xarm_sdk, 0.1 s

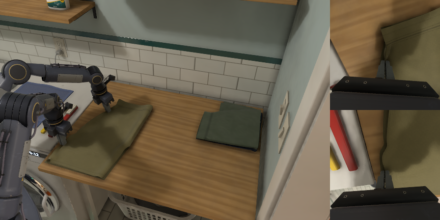R 394 159 24, 0 0 -100, 44 -90 0, 2. L 667 218 24, 17 1 -99, 11 -99 0, 2. Base. Camera 157 -798 927, 51 58 -64, 75 -67 -1
right.set_servo_cartesian([394.4, 158.6, 24.0, 179.9, 0.1, 26.1])
right.set_gripper_position(15)
left.set_servo_cartesian([667.3, 218.0, 23.6, 179.7, -9.8, 6.5])
left.set_gripper_position(16)
base.move(0.0, 0.0, 0.0)

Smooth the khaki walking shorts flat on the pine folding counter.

right.set_servo_cartesian([393.5, 159.4, 22.8, 178.9, 0.2, 26.1])
right.set_gripper_position(0)
left.set_servo_cartesian([667.3, 218.8, 24.0, 177.6, -9.9, 6.8])
left.set_gripper_position(0)
base.move(0.0, -0.1, 0.0)
